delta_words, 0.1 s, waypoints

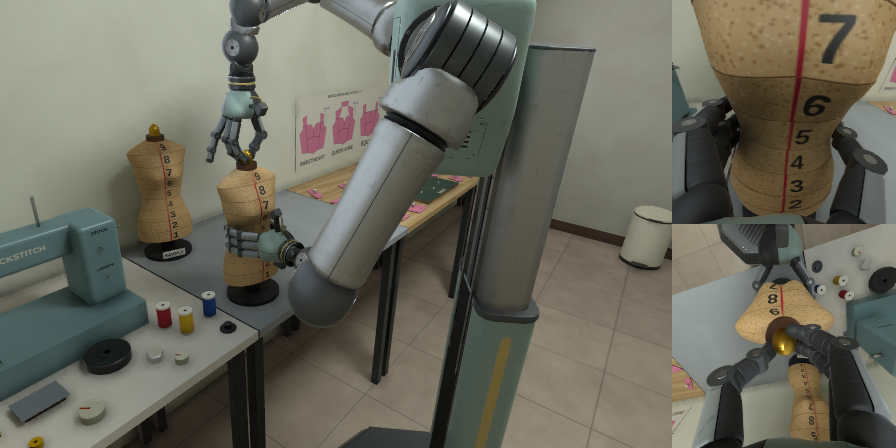R -201 293 1031, 1 100 0, -73 0 -69, 18, tips 0 -17 143, 23 11 144, 0 18 146, -23 78 145. L -190 488 1018, -69 4 72, 73 0 69, 100, tips 0 62 145, 23 -60 147, 0 -55 148, -23 -60 147. Base. Camera 674, 2 41 91, 100 -5 0

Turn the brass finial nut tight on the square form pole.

R right 4 up 2 away 2 cw 35 close 15t500527486i500484493m500473487r500500500 L down 1 tipaway 0 close 14t500466500i500520501m500514501r500519501 B500500500
